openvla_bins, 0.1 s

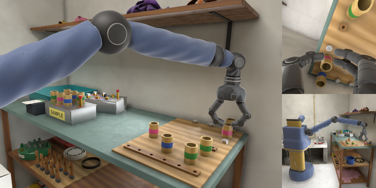R 364 132 848, -2 98 20, -94 -9 32, 25, tips 0 -24 159, 15 23 160, -15 23 160. Base. Camera 372, 2 -98 -19

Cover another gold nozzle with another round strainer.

127 134 129 128 128 128 41 128 128 128 128 128 128 128 128 128 128 128 128
